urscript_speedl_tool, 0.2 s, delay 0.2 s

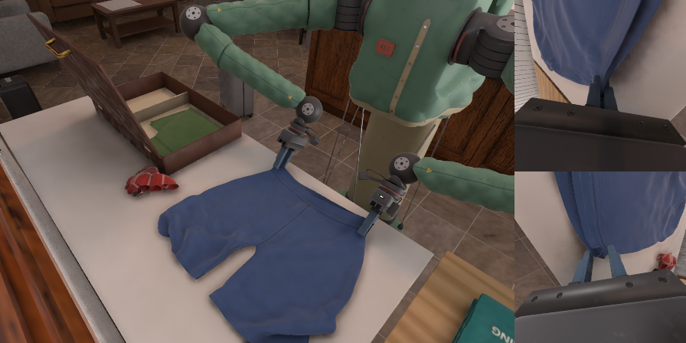R 87 699 808, -43 80 -41, -58 -60 -55, 28. L 308 705 537, -51 71 -49, 51 71 49, 3. Base. Camera 736, 1 67 74, 100 -1 0

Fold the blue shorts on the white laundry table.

speedl(in_tool([0.018, 0.081, -0.147, 0.41, 0.00, 0.23]), a=5) # right
rq_move(191) # right
speedl(in_tool([0.000, 0.000, 0.000, 0.00, 0.00, 0.00]), a=5) # left
rq_move(255) # left
set_base([0.000, 0.000, 0.00])
